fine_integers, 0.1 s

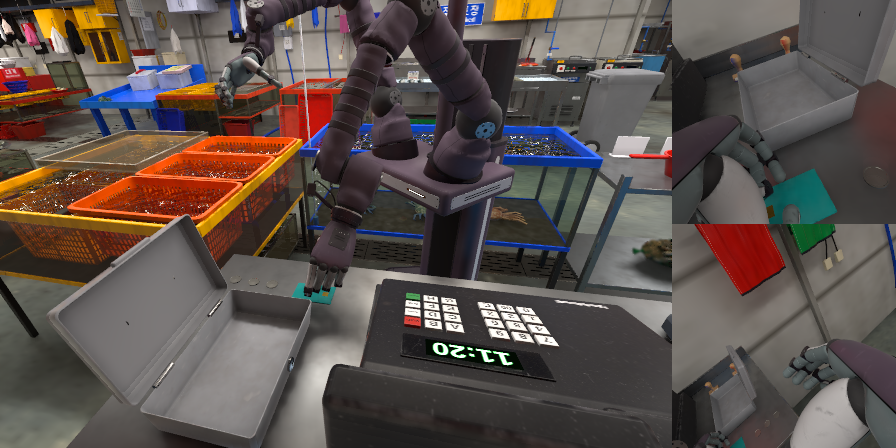R 566 -111 364, -1 87 -50, 99 -6 -12, 114, tips 15 -24 137, 21 109 141, 4 109 141, -13 110 136, -28 111 118. L 632 274 21, 24 -24 -94, -71 -71 0, 12, tips 16 -22 123, 16 -63 124, 7 -35 80, -9 -32 70, -22 -32 63. Camera 857 772 476, -44 -75 -49, -85 52 -4
56576,-11077,36434,-16628,-14585,-8379,11420,1511,-2437,13742,2105,10921,14064,394,10946,14055,-1255,10998,13595,-2808,11107,11815,63165,27360,2101,27434,-11346,4822,1169,1575,-2216,12254,1556,-6254,12353,670,-3516,8000,-874,-3220,7016,-2234,-3151,6278

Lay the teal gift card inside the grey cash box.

56570,-11078,36442,-16629,-14589,-8386,11420,1511,-2436,13742,2106,10920,14064,394,10946,14055,-1255,10998,13595,-2808,11107,11815,63161,27350,2109,27445,-11354,4845,3229,1532,-778,12882,1470,-7809,13004,660,-3516,8010,-881,-3251,7029,-2236,-3150,6287
